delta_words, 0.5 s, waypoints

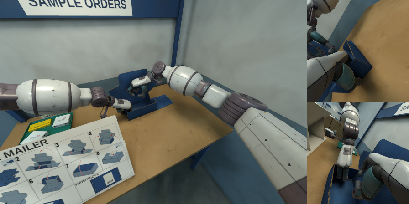R -124 439 587, -27 96 -2, -96 -27 -5, 6, tips 25 39 132, 26 77 135, 9 54 89. L -204 541 524, -14 94 31, -92 0 -40, 3, tips 22 -49 152, 30 -72 154, 6 -71 153. Base. Head 3 40. Camera 567, 0 64 77, 100 0 0

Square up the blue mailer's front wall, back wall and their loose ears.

R left 50 down 14 away 1 tipaway 9 ccw 15 tipleft 1 open 21t499487502i498514500m500501504 L right 0 tipaway 0 close 3t501473488i500517494m500509495 B500500500
